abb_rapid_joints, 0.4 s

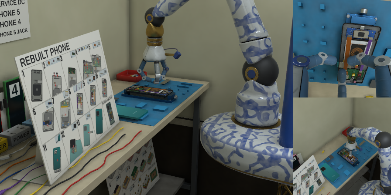R joints 20 18 10 110 -5 52 -74, 469 -86 52, 0 -1 -100, 41 91 -1, 24, tips 0 -21 133, 17 10 132, -17 10 132. Torso joints 403. Base. Camera -145 1287 477, 41 -86 -31, -90 -43 0
MoveAbsJ [19.8,18.0,9.7,109.7,-4.7,52.4,-73.6], vmax, fine, tool0;
g_MoveTo 24.2;
Set_thumb [0.0,-20.9,132.9];
Set_index [17.0,10.1,132.2];
Set_middle [-17.0,9.8,131.9];
Set_torso [403.2];
Set_base [0.0,0.0,0.0];

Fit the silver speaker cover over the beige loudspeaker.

MoveAbsJ [28.5,23.9,8.7,100.7,-7.5,55.1,-94.4], vmax, fine, tool0;
g_MoveTo 31.0;
Set_thumb [0.0,-23.9,132.3];
Set_index [20.6,11.6,132.7];
Set_middle [-20.9,12.2,132.7];
Set_base [0.2,0.0,0.0];
